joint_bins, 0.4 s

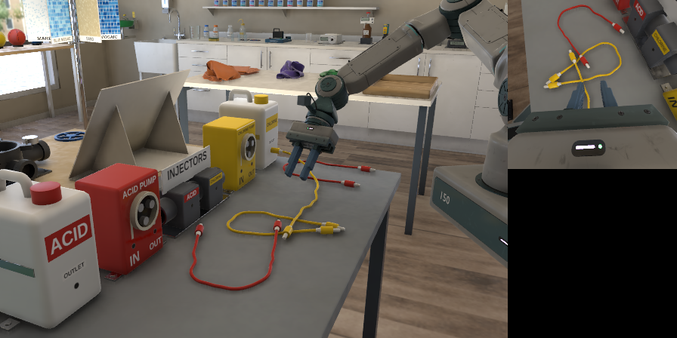R joints 103 67 61 112 -23 37 95, 412 -293 96, 48 47 -74, 70 -71 0, 30. Torso joints 588. Base. Camera 662 727 472, -14 -93 -33, -99 14 0

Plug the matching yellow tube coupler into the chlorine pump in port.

102 136 125 132 113 136 118 70 128 128 128 128
